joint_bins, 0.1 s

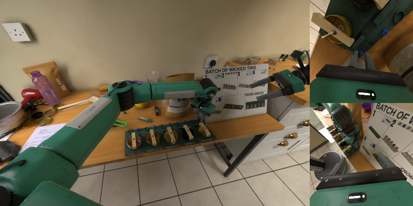R joints -61 135 54 72 164 -69 98, 697 -265 233, 3 77 -64, 100 -4 0, 100. L joints 86 7 -88 72 -99 84 -144, 668 -69 34, 12 -7 -99, 51 86 0, 22. Torso joints 464. Base. Head 18 38. Camera 138 25 517, 75 24 -62, 31 -95 0

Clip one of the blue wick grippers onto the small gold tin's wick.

128 128 128 128 128 128 128 232 128 128 128 128 128 128 128 52 128 128 128 128 128 128
